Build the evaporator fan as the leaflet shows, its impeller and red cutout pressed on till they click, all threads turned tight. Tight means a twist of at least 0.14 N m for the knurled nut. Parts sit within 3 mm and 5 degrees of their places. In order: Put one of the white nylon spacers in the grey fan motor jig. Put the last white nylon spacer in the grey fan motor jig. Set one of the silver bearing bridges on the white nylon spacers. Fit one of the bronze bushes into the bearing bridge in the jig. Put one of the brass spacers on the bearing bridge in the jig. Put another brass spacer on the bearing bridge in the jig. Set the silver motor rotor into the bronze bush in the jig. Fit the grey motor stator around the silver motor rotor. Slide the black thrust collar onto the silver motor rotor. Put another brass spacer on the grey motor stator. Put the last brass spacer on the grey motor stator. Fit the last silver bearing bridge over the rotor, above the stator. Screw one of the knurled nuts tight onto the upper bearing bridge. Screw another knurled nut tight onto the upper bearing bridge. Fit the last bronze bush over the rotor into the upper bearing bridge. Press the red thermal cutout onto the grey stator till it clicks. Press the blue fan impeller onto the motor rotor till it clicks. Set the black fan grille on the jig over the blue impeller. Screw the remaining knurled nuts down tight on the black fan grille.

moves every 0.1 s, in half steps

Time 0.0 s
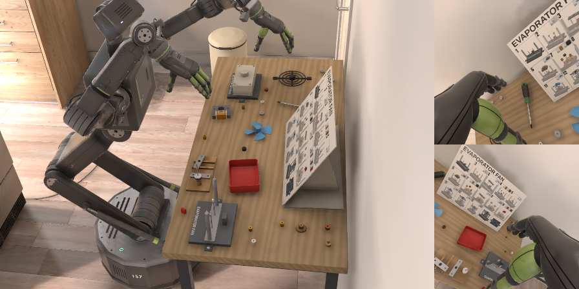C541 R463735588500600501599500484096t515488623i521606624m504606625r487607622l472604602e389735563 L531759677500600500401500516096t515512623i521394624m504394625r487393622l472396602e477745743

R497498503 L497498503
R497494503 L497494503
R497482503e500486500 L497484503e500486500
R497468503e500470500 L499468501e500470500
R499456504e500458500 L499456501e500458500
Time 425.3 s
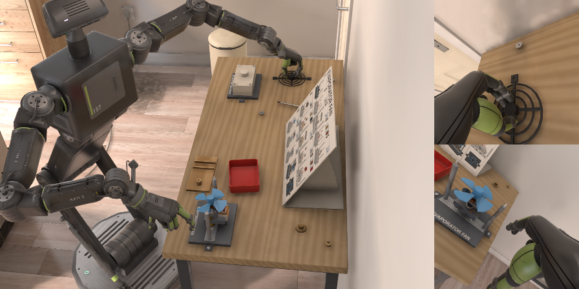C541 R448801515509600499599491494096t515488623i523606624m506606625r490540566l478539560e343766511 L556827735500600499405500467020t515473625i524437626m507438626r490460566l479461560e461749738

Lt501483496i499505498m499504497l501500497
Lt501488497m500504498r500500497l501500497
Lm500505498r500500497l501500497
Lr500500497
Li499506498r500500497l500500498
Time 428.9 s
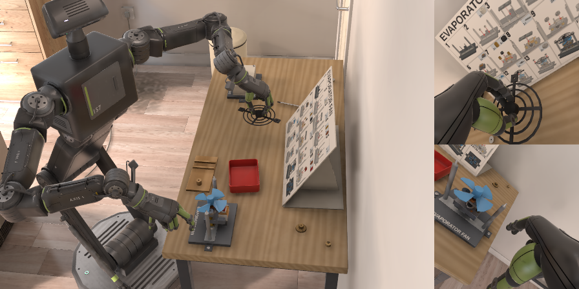C541 R448801515509600499599491494096t515488623i523606624m506606625r490540566l478539560e343766511 L516796634500600500401500511018t515470624i524436626m507437625r490458556l478458551e481755714

L467480399500534500500
L468480402500532500500e530498429
L468478402499532499500
L468478402499532499500
L466480401500534500500
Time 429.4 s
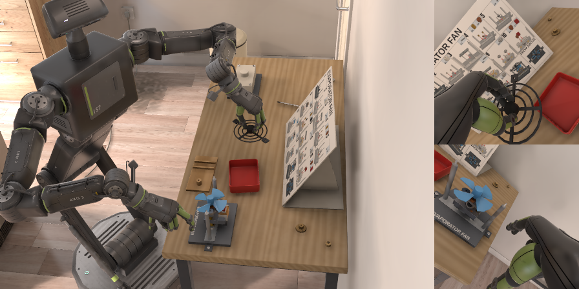C541 R448801515509600499599491494096t515488623i523606624m506606625r490540566l478539560e343765511 L507791607501600501409500541018t515470624i524436626m507437625r490458556l478458551e488755694

L468480402500534500500
L469480401499532499500e509492419
L469480404499532499500e505488418
L465482405499534499500e501490419
L458486407500534500500
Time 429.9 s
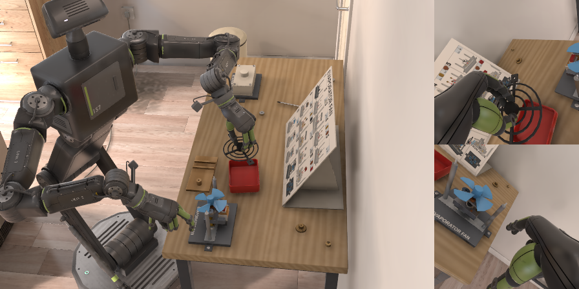C541 R448802515509600499599491493096t515488623i523606624m506606625r490540566l478539560e343765511 L499787583501600501424500565018t515470624i524436626m507437625r490458556l478458551e490753672

L452486407499534499500
L448490409499534499500
L447494410499536499500
L445494412499536499500
L445496415499534499500e476492426
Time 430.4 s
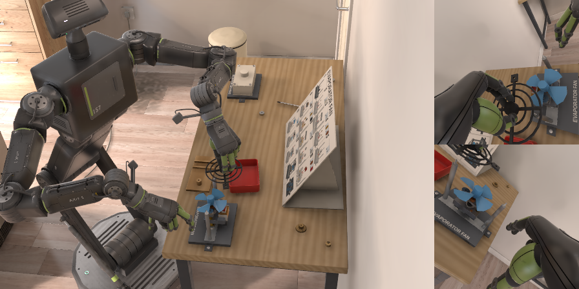C541 R447801515509600499599491493096t515488623i523606624m506606625r490540566l478539560e343765511 L485785557502600501449500586018t515470624i524436626m507437625r490458556l478458551e486753651

L452500426499532499500
L459506438499528499500
L473518462499518501500
L488526484
L496518499
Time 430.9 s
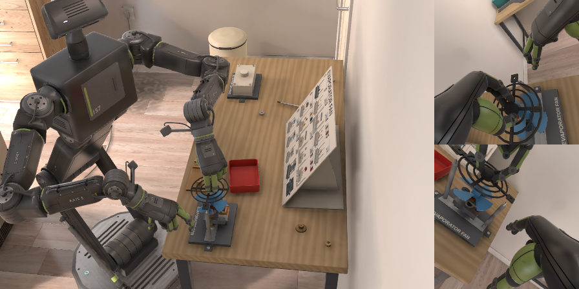C541 R447801515509600499599491493096t515488623i523606624m506606625r490540566l478539560e343766511 L475787540502600500470500596018t515470624i524436626m507437625r490458556l478458551e481754639

L499506504
L500498503499500499500
L500498503
hold
L500502506499498501500
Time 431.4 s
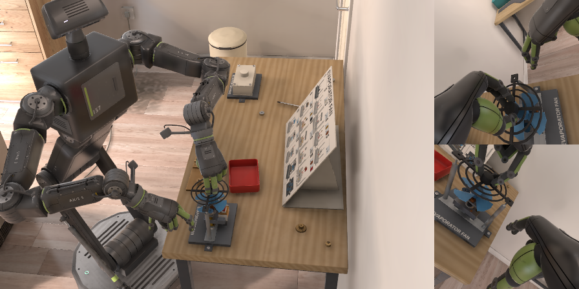C541 R447801515509600499599491494096t515488623i523606624m506606625r490540566l478539560e343766511 L475789540503600500470501596018t515470624i524436626m507437625r490458556l478458551e481754639

L502506504496498504500
L502504504
hold
hold
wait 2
L499498504
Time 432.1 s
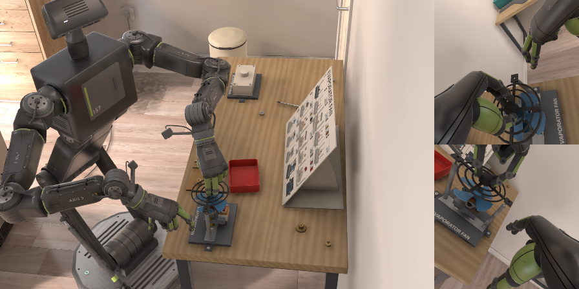C541 R447801515509600499599491494096t515488623i523606624m506606625r490540566l478539560e343766511 L475790540501600498470502595018t515470624i524436626m507437625r490458556l478458551e481756640

L500500506
hold
hold
hold
L499498504501500501500
L500500503
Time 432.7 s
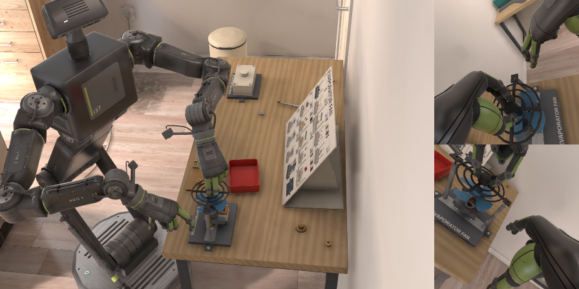C541 R447801515509600499599491494096t515488623i523606624m506606625r490540566l478539560e343766511 L475791541500600499470501595018t515470624i524436626m507437625r490458556l478458551e481756640

L500500503
L499502504
L499504504
L500504503
hold
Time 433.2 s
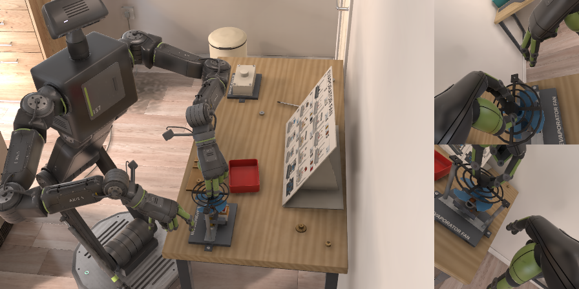C541 R447801515509600499599491494096t515488623i523606624m506606625r490540566l478539560e343766511 L475792541500600499470501595018t515470624i524436626m507437625r490458556l478458551e481757640

hold
Li499509497m499506498r499499500
hold
hold
L499500504
L497504503
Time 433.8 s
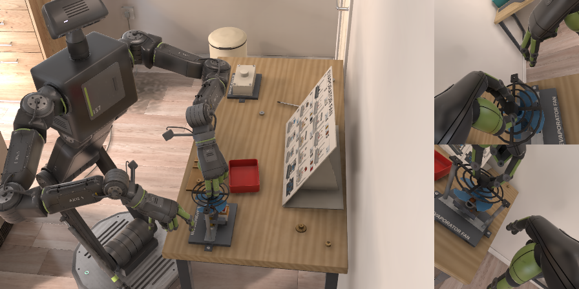C541 R447801515509600499599491494096t515488623i523606624m506606625r490540566l478539560e343766511 L475792541500600499470501595018t515470624i524437625m506437625r490457556l478458551e481757640

L499508501
L500508503
hold
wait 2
Lt501493498i499504499m500503499
Lt500499500i500501500m500501500
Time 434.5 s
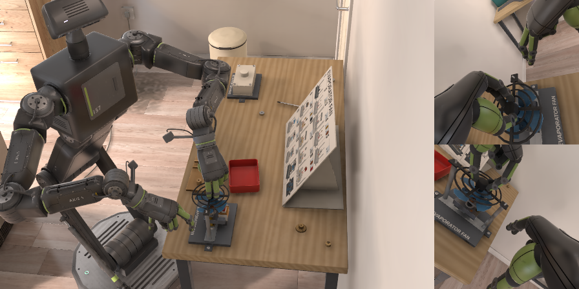C541 R447801515509600499599491494096t515488623i523606624m506606625r490540566l478539560e343766511 L475794541500600499470501595018t515470624i524437625m506437625r490457556l478458551e481758640

Lt500502500i500498500m500498500
Lt500504500i500496500m500496500
Lt500507500i500492500m500491500r500501502l500501501
Lr500500504l501502505
Li499496500m500495500r500501505l500501504
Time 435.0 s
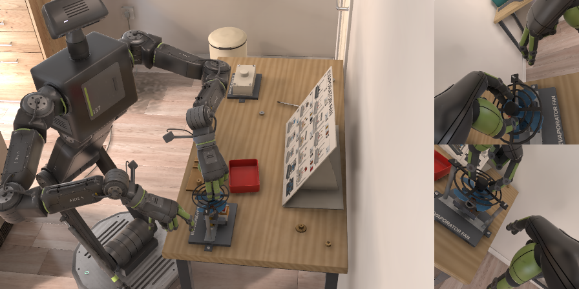C541 R447801515509600499599491493096t515488623i523606624m506606625r490540566l478539560e343766511 L475794541500600499470501595033t515477625i524429626m506429625r490458558l478459552e481758640

Lt500501500m500499500r501503505l501502504
Lr500502504l501501504
Lr500502503l501501504
Lr500500502
Lr500500502
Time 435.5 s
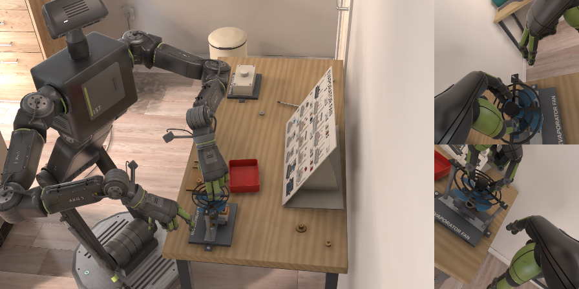C541 R447801515509600499599491494096t515488623i523606624m506606625r490540566l478539560e343766511 L475794541500600499470501595035t515478625i523428626m506428625r490460565l479461559e481758640

Ll500500501
hold
Lr500500501
R493496513t500516501i501488501m500488500 L500486503
R484490532500498503500 L502466507
R477486552500498506500t500514500i500487500m500488500 L512460522500494500500t500499500i500501500m500501500
R472486572500496506500t500512500i500489500m500488500 L532472545500482500500
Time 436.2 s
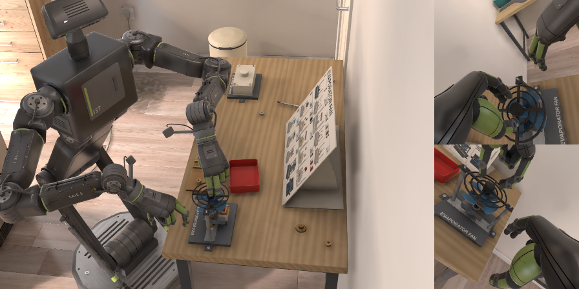C541 R445800520507600499600493494075t515504624i524593625m506594625r490540566l478539560e342765511 L476789542500600499468501595034t515478625i523428626m506428625r490460566l478461560e482755641

R472494583500498506500t500514500i500488500m500488500 L548490566501470501500e522492550
R477506590502502507500t500515500i500488500m500488500 L556500576501466501500e522498559
R481520591502502507500t500512500i500488500m500488500 L556502576500468500500e519500556
R484534588500500506500t500503500i500489500m500488500 L551504569500472500500e515504552
R486540580t500501500i500495500m500495500 L541502556501476501500e510500539
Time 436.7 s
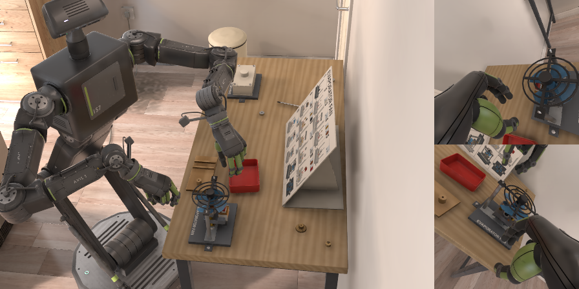C541 R439804544502600499600498494038t515521624i524574626m506575625r490540566l478539560e344768512 L490789560500600499443501582033t515477625i523429626m506429625r490460566l478461560e488755656

R487540570502498504500t500502500i500496500m500496500 L529500540501482501500e507498531
R488532557502496504500m500499500 L515500525500490500500
R490524540500496503500m500498500 L506500511
R494514524t500503499i500498499m500498499 L500498503
R498506511500498500500t500501500i500501500m500499500 L499498501501500499500
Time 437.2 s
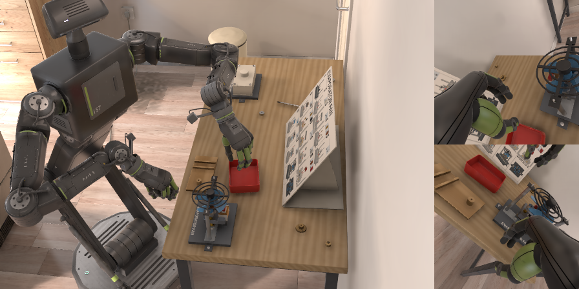C541 R436812557500600500600500497032t515523624i524570625m506571625r490540566l478539560e349773513 L495789566499600499436500577033t515477625i523429626m506429625r490460566l478461560e489755661

Ri500501500
R499498501 L497498500500500500500
hold
hold
hold
B500505502
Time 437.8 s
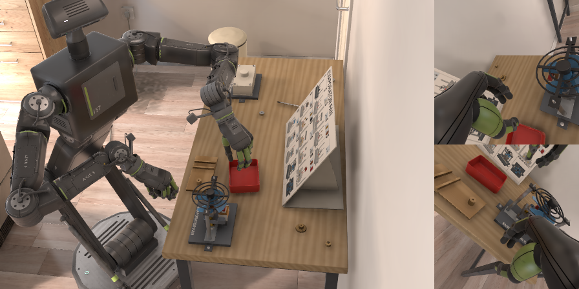C541 R436812557500600500600500497032t515524624i524571625m506571625r490540566l478539560e349774514 L495789566500600500436500577033t515477625i523429626m506429625r490460566l478461560e489755661

B499515506
L502498507 B498526511
B498536514
B498544518
B497552521
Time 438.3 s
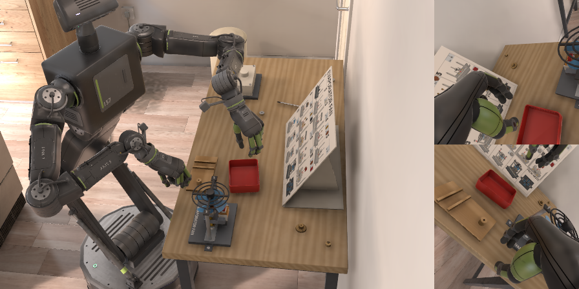C541 R446812570500600500600500501032t515524624i524571625m506571625r490540566l478539560e363774525 L504789580500600500433500574033t515477625i523429626m506429625r490460566l478461560e496755679

B496558524
B496561524
B496562525
B496563526
B496561525
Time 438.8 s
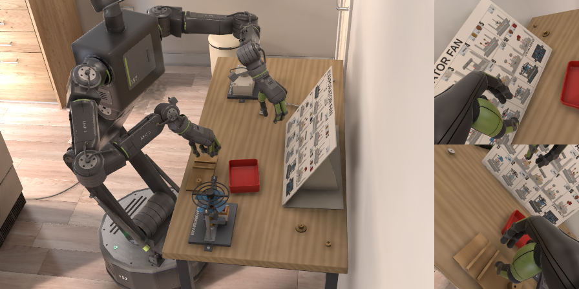C541 R471812608500600500599500511032t515524624i524571625m506571625r490540566l478539560e390774553 L528789625500600500426500567033t515477625i523429626m506429625r490460566l478461560e509755718

B496558524
B496552521
B497545518
B498537515
B498528512
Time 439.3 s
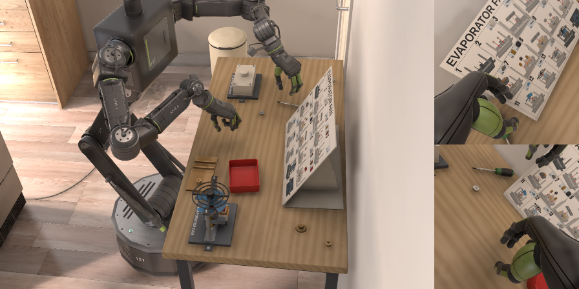C541 R487812639500600500598500518032t515524624i524571625m506571625r490540566l478539560e411774578 L543789660500600499421500561033t515477625i523429626m506429625r490460566l478461560e517755751

B499517507
hold
hold
hold
hold
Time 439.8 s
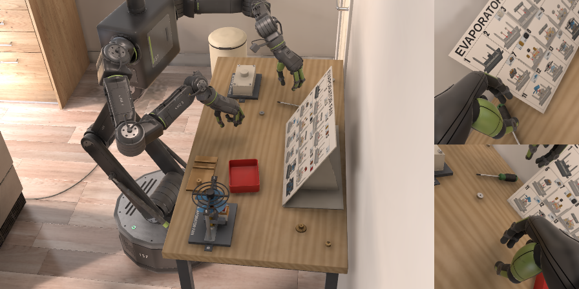C541 R489812643500600500598500519032t515524624i524571625m506571625r490540566l478539560e414774582 L545789664500600500420500560033t515477625i523429626m506429625r490460566l478461560e518755756

hold
hold
hold
hold
hold
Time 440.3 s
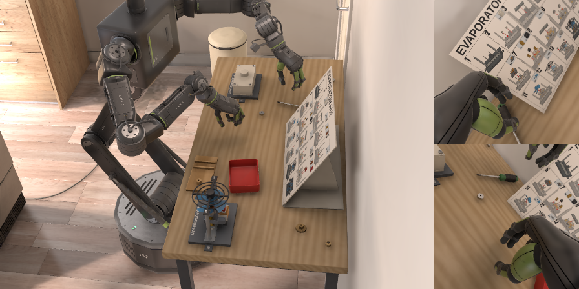C541 R490812644500600500598500519032t515524624i524571625m506571625r490540566l478539560e414774582 L545789665500600500420500560033t515477625i523429626m506429625r490460566l478461560e518755757

R512494516500502500500 L511506518500494500500
R528490537500506500500 L527518538500486500500
R548488555500508500500 L545528558500478500500
R558490564500506500500 L554532569500474500500
R564502567500500500500 L557536574500472500500
